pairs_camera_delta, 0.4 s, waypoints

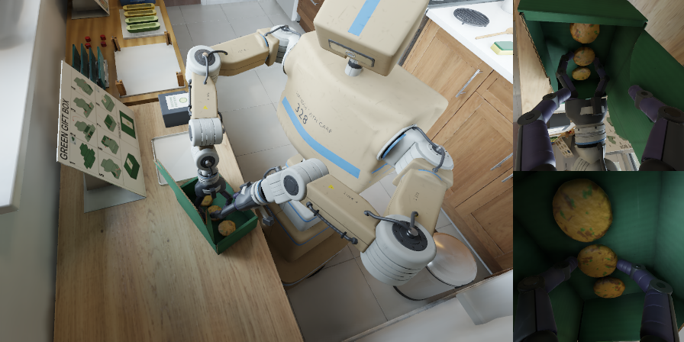R -136 132 920, 1 75 66, 93 -25 26, 52, tips 0 -36 146, 0 32 145. L -84 94 796, -62 27 73, -58 48 -66, 79, tips 0 49 146, 0 -46 147. Base. Camera 1608, 7 -57 -82

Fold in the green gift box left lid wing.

R: position x=-1 y=-26 z=-27 rotation rx=-0.2 ry=-6.3 rz=-11.5 grip=+4 thumb thumb_x=+0 thumb_y=-1 thumb_z=+0 index index_x=+0 index_y=+5 index_z=+1 | L: position x=+14 y=-13 z=-2 rotation rx=+5.5 ry=+7.4 rz=-12.7 grip=-1 thumb thumb_x=+0 thumb_y=-1 thumb_z=+0 index index_x=+0 index_y=+0 index_z=+0 | base forward=+0 left=-1 turn_left=+0.1
